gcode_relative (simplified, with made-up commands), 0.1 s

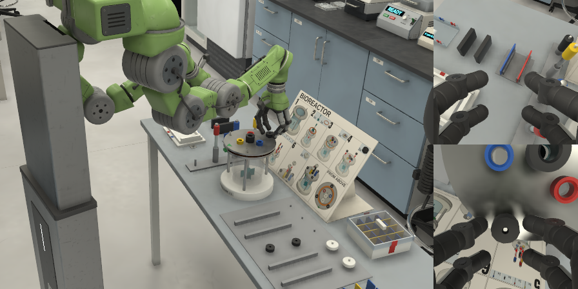R 616 -30 193, 0 0 -100, -28 96 0, 31, tips 18 -24 147, 18 24 147, -18 24 147, -18 -23 146. L 535 225 247, 64 17 -75, 25 -97 0, 32, tips 18 24 147, 18 -24 147, -18 -25 147, -18 24 147. Base. Camera -481 -1223 1033, 51 71 -49, 82 -57 3

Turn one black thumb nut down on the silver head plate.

T1 G91 G1 X-1.8 Y1.8 Z0.0 A0.1 B0.1 C11.8 S31.0
T2 G91 G1 X0.0 Y0.0 Z0.0 A0.0 B0.0 C0.0 S32.3
